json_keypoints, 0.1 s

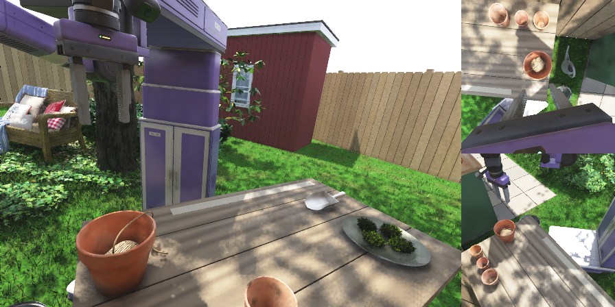R 639 326 342, 0 0 -100, 90 -44 0, 55. Camera 964 645 415, -93 -22 -30, -26 96 9
{"arm": {"points": [638.8, 326.0, 462.3, 605.2, 342.7, 342.4, 672.4, 309.9, 342.3]}}

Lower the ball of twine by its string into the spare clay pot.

{"done": true}
